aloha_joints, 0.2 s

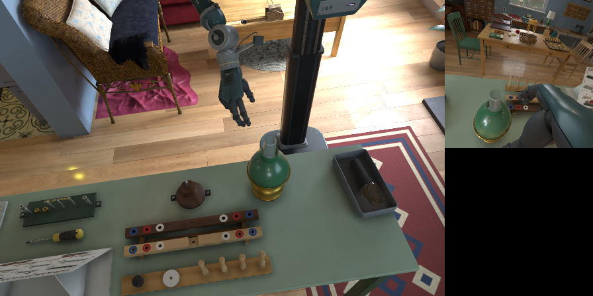R joints 29 115 -54 135 48 -23 90, 395 -333 340, 15 37 -92, 94 -34 2, 85, tips 15 -3 125, 24 97 125, 6 97 125, -10 40 66, -21 40 59. Torso joints 820. Base. Camera 1056 -425 1067, -59 0 -81, 10 99 -8
[0.504, 2.003, -0.946, 2.360, 0.838, -0.394, 1.568, 0.88, 0.015, -0.003, 0.125, 0.024, 0.097, 0.125, 0.006, 0.097, 0.125, -0.010, 0.040, 0.066, -0.021, 0.040, 0.059, 0.820, 0.000, 0.000, 0.000]

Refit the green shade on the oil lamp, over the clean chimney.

done
